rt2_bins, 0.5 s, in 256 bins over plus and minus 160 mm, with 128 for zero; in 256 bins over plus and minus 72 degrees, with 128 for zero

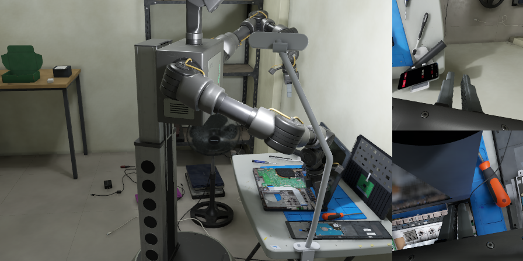R 576 -81 36, 23 6 -97, 26 -97 0, 4. L 415 458 304, 9 14 -99, -11 99 13, 13. Base. Camera 445 -1404 803, -25 90 -36, 96 27 1

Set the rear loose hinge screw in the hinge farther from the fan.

0 128 128 126 128 128 128 249 128 128 128 128 128 128 224 128 128 128
